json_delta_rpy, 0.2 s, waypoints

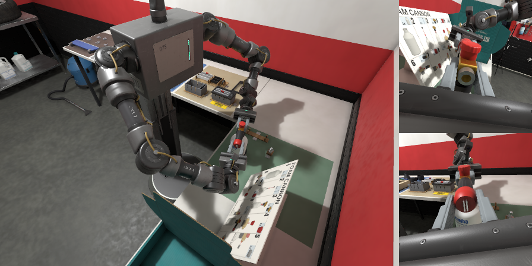R 503 3 222, -42 91 2, 90 41 15, 37. L 456 102 221, 43 -90 0, -90 -43 0, 26. Base. Camera 775 -519 907, -48 49 -73, 72 69 -1

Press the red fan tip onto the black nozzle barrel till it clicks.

{"right": {"position": {"x": -8.4, "y": 15.0, "z": 0.7}, "rotation": {"roll": -0.5, "pitch": 0.7, "yaw": 0.3}, "grip": 0.25}, "left": {"position": {"x": 5.4, "y": -12.0, "z": 0.5}, "rotation": {"roll": -0.5, "pitch": -0.3, "yaw": -0.2}, "grip": 0.00}, "base": {"forward": -0.1, "left": 0.0, "turn_left": 0.0}}
